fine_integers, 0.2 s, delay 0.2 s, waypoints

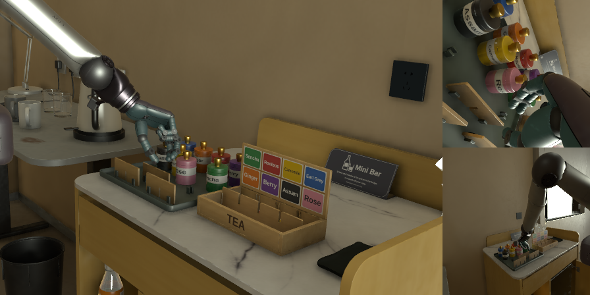R 536 81 82, 0 -50 -86, 100 1 0, 27, tips 15 25 124, 23 68 125, 7 68 125, -10 40 66, -22 39 59. Base. Camera -142 -871 417, 65 72 -25, 75 -66 5
53564,8097,8232,19172,19315,-5183,2739,1485,2545,12410,2323,6779,12496,660,6789,12483,-974,4001,6579,-2166,3870,5938,0,0,0

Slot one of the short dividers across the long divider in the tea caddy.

53612,7951,7730,19194,19374,-5102,2596,1484,2750,12410,2322,6632,12495,661,6592,12481,-976,4004,6595,-2138,3877,5860,-4,21,1
